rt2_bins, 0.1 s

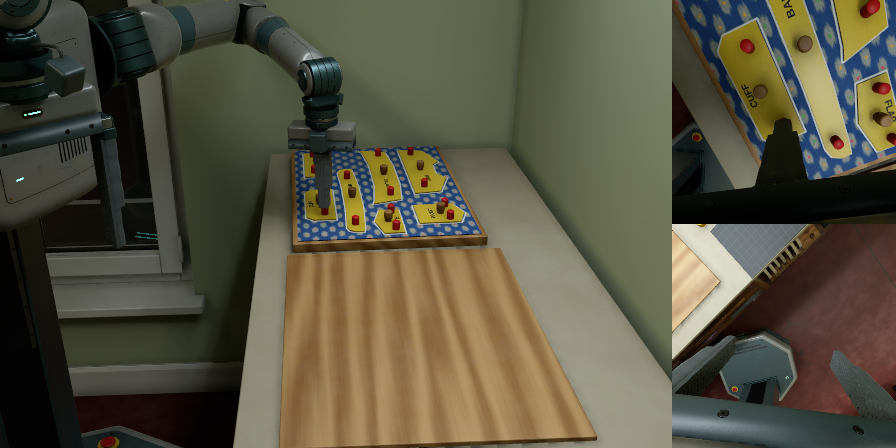R 431 -305 330, 0 0 -100, -38 -93 0, 128. L 329 497 55, 0 2 -100, 97 24 1, 0. Base. Camera 990 -791 677, -40 81 -42, 90 44 -2

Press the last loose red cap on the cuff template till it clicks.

0 128 128 128 128 128 128 0 128 128 135 128 128 128 255 128 128 128
